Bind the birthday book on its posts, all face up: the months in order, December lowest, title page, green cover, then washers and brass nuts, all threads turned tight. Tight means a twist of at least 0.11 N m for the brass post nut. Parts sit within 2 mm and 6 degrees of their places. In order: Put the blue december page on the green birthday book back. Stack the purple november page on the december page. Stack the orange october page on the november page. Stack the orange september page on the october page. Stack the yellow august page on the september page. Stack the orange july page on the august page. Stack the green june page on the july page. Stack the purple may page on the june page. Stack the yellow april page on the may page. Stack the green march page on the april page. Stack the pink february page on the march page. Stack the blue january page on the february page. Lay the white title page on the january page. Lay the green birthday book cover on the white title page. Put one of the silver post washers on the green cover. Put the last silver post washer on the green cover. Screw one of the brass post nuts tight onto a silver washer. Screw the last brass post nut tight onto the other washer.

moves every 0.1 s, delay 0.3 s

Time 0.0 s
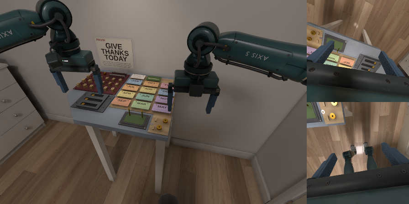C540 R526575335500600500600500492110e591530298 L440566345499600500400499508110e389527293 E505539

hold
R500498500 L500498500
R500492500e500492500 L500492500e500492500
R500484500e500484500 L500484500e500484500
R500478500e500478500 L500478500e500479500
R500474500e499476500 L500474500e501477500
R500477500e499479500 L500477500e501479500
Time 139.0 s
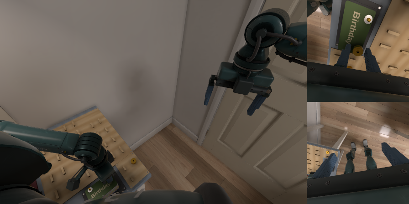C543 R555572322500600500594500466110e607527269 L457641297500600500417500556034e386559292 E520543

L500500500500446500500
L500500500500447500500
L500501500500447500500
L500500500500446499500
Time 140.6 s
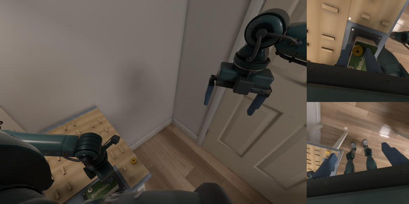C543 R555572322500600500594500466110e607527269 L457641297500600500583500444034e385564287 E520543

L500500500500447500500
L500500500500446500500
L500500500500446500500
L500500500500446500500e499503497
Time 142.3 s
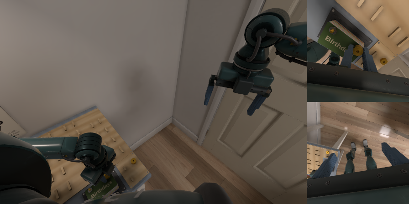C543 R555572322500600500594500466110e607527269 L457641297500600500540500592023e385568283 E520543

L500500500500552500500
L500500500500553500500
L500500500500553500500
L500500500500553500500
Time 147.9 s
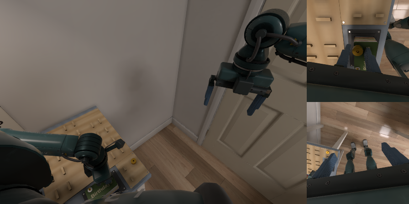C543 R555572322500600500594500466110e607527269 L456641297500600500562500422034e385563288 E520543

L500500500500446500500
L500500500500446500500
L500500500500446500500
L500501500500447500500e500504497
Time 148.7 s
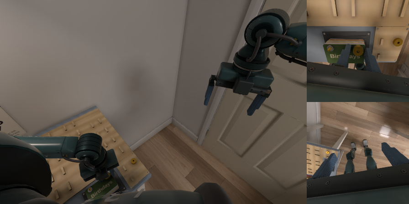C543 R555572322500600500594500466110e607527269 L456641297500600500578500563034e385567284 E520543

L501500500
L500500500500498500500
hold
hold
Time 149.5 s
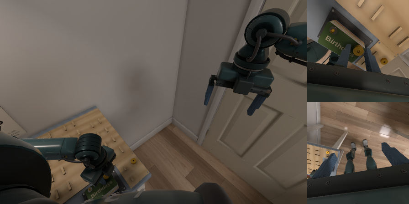C543 R555572322500600500594500466110e607527269 L457641297501600500540499592029e385569282 E520543

L499500499500504500500
L499500500500522500500
L500500500500542501500
L500500500500552501500
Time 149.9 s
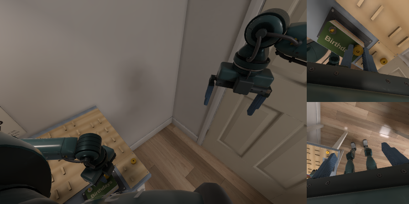C543 R555572322500600500594500466110e607527269 L457641297501600501541499591023e385568282 E520543

L500500500500553500500
L500500500500553500500
L500500500500554500500
L500500500500554500500
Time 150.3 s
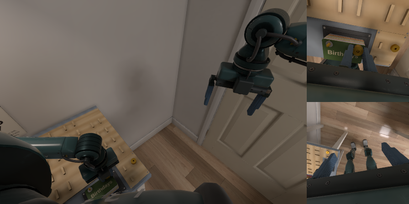C543 R555572322500600500594500466110e607527269 L457641297500600500590499545023e385567284 E520543

L500500500500553500500
L500500500500553500500e501494507
L500500500500554500500
R500500500 L501500500501554500500
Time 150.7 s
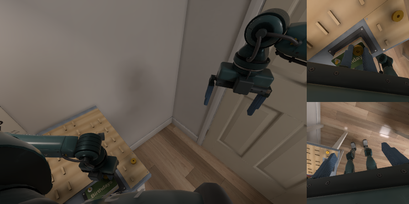C543 R555572322500600500594500466110e607527269 L456641297501600500595499468023e385565286 E520543

L501500500501554500500
L501500500500554500500
L501500500500554500500
L501500500500553500500
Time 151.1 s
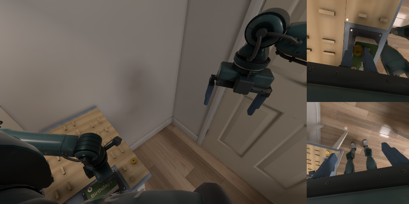C543 R555572322500600500594500466110e607527269 L456641297500600500545500411023e385563288 E520543

L501500500500554500500
L501500500500554500500
L501500500500554500500
L500500499500554500500
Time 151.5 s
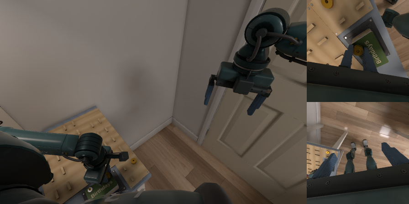C543 R555572322500600500594500466110e608527269 L456641297500600500468500405023e386561290 E520543

L500500499500554500500
L500500499500553500500
L500500500499553500500e501494505
L500500499499554500500
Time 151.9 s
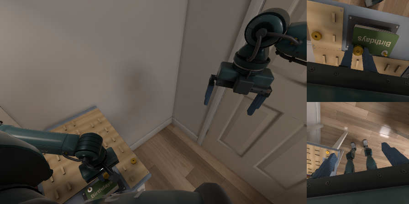C543 R555572322500600500594500466110e607527269 L456641297500600501410500456023e386560291 E520543

L500500499500554500500
L500500499500554500500
L500500499500554500500
L500500500500554500500
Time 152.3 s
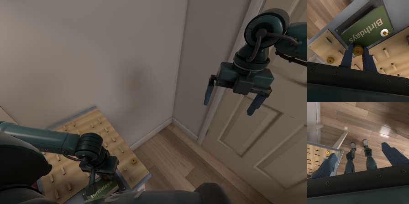C543 R555572322500600500594500466110e607527269 L457641297500600500405500532023e387559293 E520543

L500500500500550501500
L500500500500532501500
L500500500500512500500
hold
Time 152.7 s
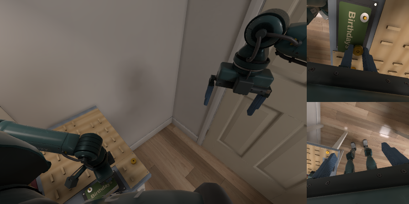C543 R555572322500600500594500466110e607527269 L457641297500600500454500589023e387558294 E520543

hold
L499500500500500500511
hold
hold
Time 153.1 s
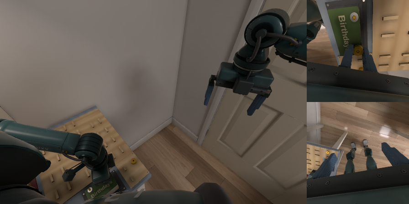C543 R555572322500600500594500466110e607527269 L457641297500600500464500593023e387558294 E520543

hold
L501500500500496500500
L501500500500478500500
L500500500500459500500
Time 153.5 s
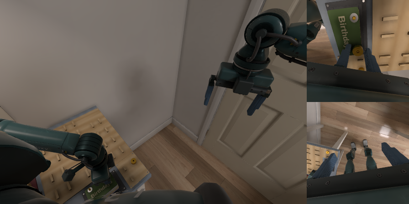C543 R555572322500600500594500466110e607527269 L456641297500600500464500593034e387557294 E520543

L500500500500449500500
L500500500500447500500
L500500500500446500500
L500500500500446500500e499500499
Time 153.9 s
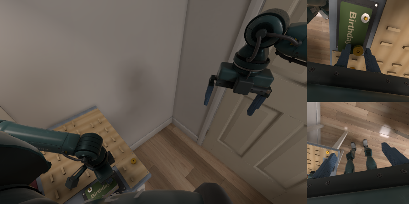C543 R555572322500600500594500466110e607527269 L456641297500600500424500565034e387559293 E520543

L500500500500446500500
L500500500500446500500
L500500500500446500500
L500500500500446500500
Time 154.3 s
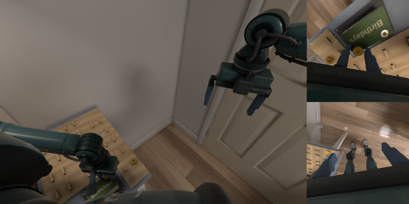C543 R555572322500600500594500466110e607527269 L457641297500600500400500491034e387559292 E520543

L500500500500446500500
L500500500500447500500
L500500500501447500500
L500500500501447500500
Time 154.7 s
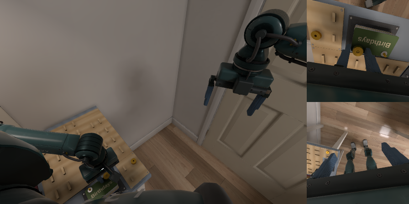C543 R555573322500600500594500466110e607527269 L457641297500600500436500423034e386561291 E520543

L500500499500446499500
L500500500500446499500
L500500500500446500500e500501500
L500500500500447500500
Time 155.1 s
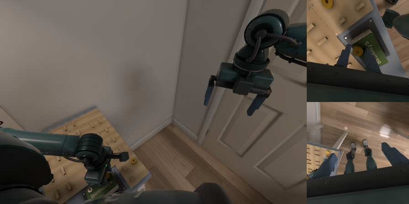C543 R555573322500600500594500466110e608527269 L457641297500600500508500400034e386563289 E520543

L500500500500447500500
L500500500500446500500
L500500500500446500500
L500500500500447500500
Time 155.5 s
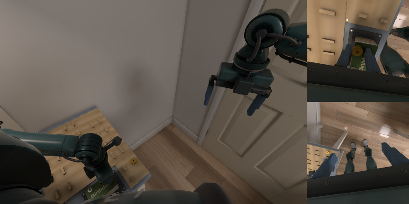C543 R555572322500600500594500466110e607527269 L457641297500600500576500435034e385563288 E520543

L500500499500447500500
L500500500500446499500
L500500500500446499500
L500500500500446500500
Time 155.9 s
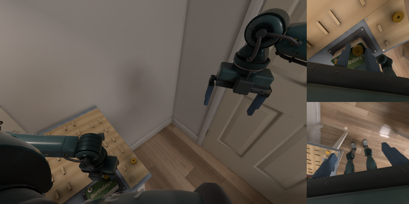C543 R555572322500600500594500466110e607527269 L457641297500600500600500508034e385566286 E520543

L500500500500446500500
L500500500500450500500
L500500500499468500500
hold
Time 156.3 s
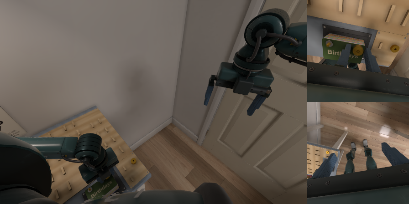C543 R555572322500600500594500466110e607527269 L457641297500600500564499577034e385568283 E520543

hold
hold
L500500500500500500466
hold
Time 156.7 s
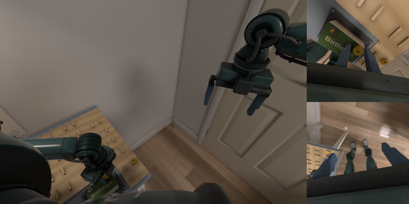C543 R555572322500600500594500466110e607527269 L457641297500600500540500592034e385569282 E520543

hold
hold
hold
hold
L500500499500512500500
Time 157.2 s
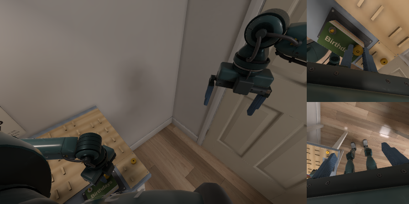C543 R555572322500600500594500466110e607527269 L457641297500600500540500592023e385569282 E520543

L500500499501534500500
L500500500501549500500
L500500500500554500500e501492509
L500500500500555500500
L500500500500555500500
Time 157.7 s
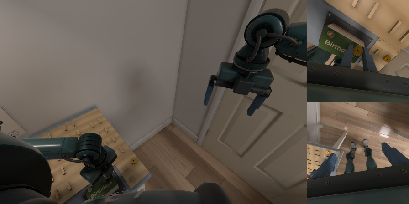C543 R555572322500600500594500466110e607527269 L457641297500600500567499575023e385568283 E520543

L500500500500554500500
L500500500500555500500
L500500500500555500500
L500500500500555500500
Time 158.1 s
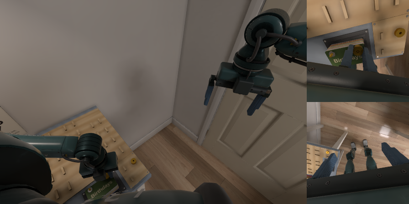C543 R555572322500600500594500466110e607527269 L457641297500600500600500505023e385565286 E520543

L500500500500555500500
L501500500500555500500
L501500500500555500500
L501500500500555500500
